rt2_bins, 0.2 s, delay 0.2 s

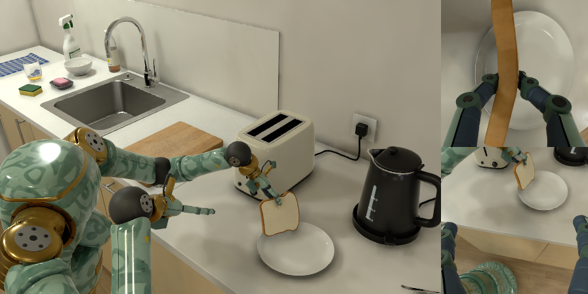R 299 -46 326, 44 71 -55, 85 -52 0, 83, tips 0 -50 96, 0 49 97. L 501 221 110, 57 -13 -81, 42 -80 43, 0, tips 0 3 98, 0 -8 100. Camera 382 -709 849, -2 86 -52, 100 -1 -5

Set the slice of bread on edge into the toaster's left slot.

0 128 128 128 128 128 128 0 128 128 128 128 128 128 142 134 160 142 133 128 255 128 128 128 128 128 128
